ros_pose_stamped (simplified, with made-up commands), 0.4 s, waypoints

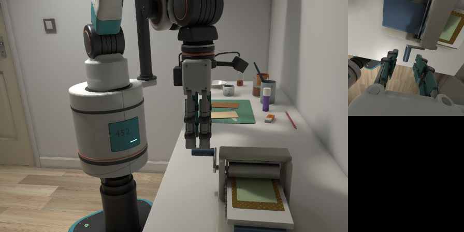R 669 -74 126, 0 0 -100, 71 -71 0, 51. Camera 1110 -440 361, -78 54 -32, 58 81 -4
pose: {position: {x: 0.6691, y: -0.0738, z: 0.1262}, orientation: {x: 0.924, y: 0.382, z: -0.002, w: 0.002}}
gripper: {position: 0.0505}

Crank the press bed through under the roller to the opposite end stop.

pose: {position: {x: 0.6526, y: -0.0901, z: 0.1830}, orientation: {x: 0.924, y: 0.382, z: -0.002, w: 0.001}}
